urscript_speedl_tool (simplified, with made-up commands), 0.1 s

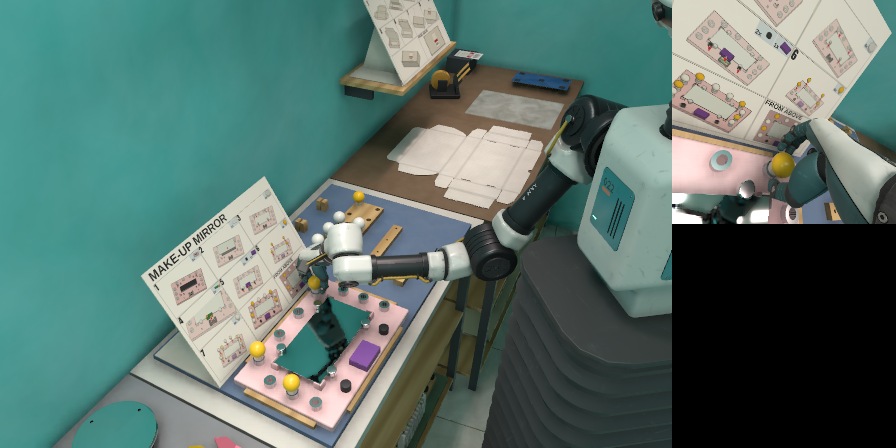R -82 949 1030, 0 100 4, -64 -3 77, 42, tips 15 18 124, 24 75 125, 7 75 125, -10 40 65, -22 39 59. Base. Camera 1024, -2 60 80, 100 3 0

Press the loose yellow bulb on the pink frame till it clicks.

speedl(in_tool([0.003, -0.002, -0.058, 0.00, 0.00, 0.00]), a=5)
rq_move(145)
set_thumb([0.000, 0.000, 0.000])
set_index([0.000, 0.000, 0.000])
set_middle([0.000, 0.000, 0.000])
set_ring([0.000, 0.000, 0.000])
set_little([0.000, 0.000, 0.000])
set_base([0.000, 0.000, 0.00])
